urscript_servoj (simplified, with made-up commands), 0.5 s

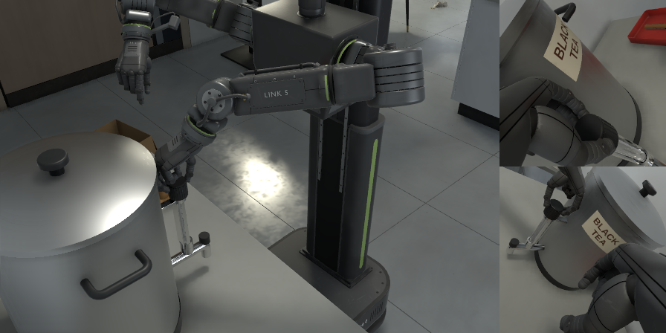R joints 119 51 -95 115 99 -65 26, 474 -106 343, 0 0 -100, 75 66 0, 21, tips 13 16 105, 13 63 105, 6 36 62, -8 34 56, -18 32 50. L joints 124 41 -120 103 93 -46 34, 560 120 268, 1 0 -100, -87 49 0, 30, tips 26 -18 104, 18 -62 105, 4 -59 105, -8 -36 47, -18 -35 43. Torso joints 682. Base. Camera 957 815 875, -52 -62 -59, -74 67 -4
right: servoj([2.0796, 0.8827, -1.6529, 1.9993, 1.7210, -1.1267, 0.4537])
right: rq_move(187)
right: set_thumb([0.013, 0.016, 0.105])
right: set_index([0.013, 0.063, 0.105])
right: set_middle([0.006, 0.036, 0.062])
right: set_ring([-0.008, 0.034, 0.056])
right: set_little([-0.018, 0.032, 0.050])
left: servoj([2.1655, 0.7164, -2.0891, 1.8032, 1.6241, -0.8113, 0.5855])
left: rq_move(161)
left: set_thumb([0.026, -0.018, 0.104])
left: set_index([0.018, -0.062, 0.105])
left: set_middle([0.004, -0.059, 0.105])
left: set_ring([-0.008, -0.036, 0.047])
left: set_little([-0.018, -0.035, 0.043])
set_torso([0.682])
set_base([0.000, 0.000, 0.0000])

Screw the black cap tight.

right: servoj([2.0800, 0.8831, -1.6528, 2.0002, 1.7211, -1.1268, 0.4542])
right: set_index([0.013, 0.062, 0.105])
right: set_ring([-0.008, 0.034, 0.055])
left: servoj([2.1757, 0.7179, -2.0700, 1.7928, 1.6564, -0.8307, 0.5525])
left: rq_move(97)
left: set_thumb([0.017, -0.008, 0.104])
left: set_index([0.019, -0.072, 0.105])
left: set_middle([0.005, -0.071, 0.105])
left: set_ring([-0.008, -0.035, 0.052])
left: set_little([-0.018, -0.033, 0.048])
